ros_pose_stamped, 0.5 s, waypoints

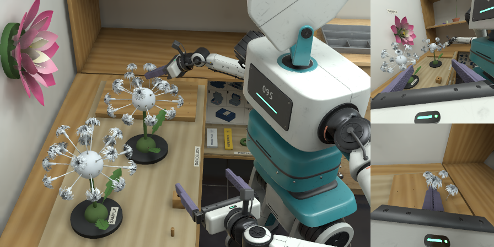R 206 -751 877, 60 -61 -51, -72 -69 -1, 1. L 360 79 1064, -1 -98 -17, -100 1 0, 128. Base. Camera 781 881 1924, -33 -73 -60, -91 41 1
right_pose: {position: {x: 0.2057, y: -0.7513, z: 0.8765}, orientation: {x: 0.798, y: -0.344, z: 0.457, w: 0.188}}
right_gripper: {position: 0.0008}
left_pose: {position: {x: 0.3603, y: 0.0789, z: 1.0639}, orientation: {x: 0.538, y: -0.545, z: 0.451, w: 0.458}}
left_gripper: {position: 0.1280}
base: {forward: 0.0000, left: 0.0000, turn_left: 0.000}

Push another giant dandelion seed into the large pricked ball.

right_pose: {position: {x: 0.3335, y: -0.6454, z: 0.9663}, orientation: {x: 0.853, y: -0.301, z: 0.413, w: -0.102}}
right_gripper: {position: 0.0000}
left_pose: {position: {x: 0.3604, y: 0.0789, z: 1.0638}, orientation: {x: 0.537, y: -0.545, z: 0.452, w: 0.459}}
base: {forward: -0.0001, left: 0.0000, turn_left: 0.000}
